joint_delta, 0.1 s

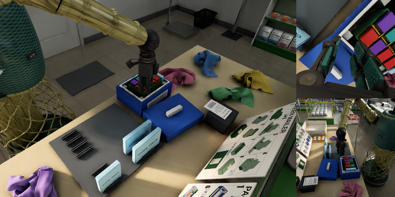R joints 132 9 35 89 -37 -57 40, 802 -15 169, 1 1 -100, -3 100 1, 32. Torso joints 598. Base. Camera 968 -676 756, -16 70 -69, 96 28 6

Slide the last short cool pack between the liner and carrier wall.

R503553498523460489413500 B500500500
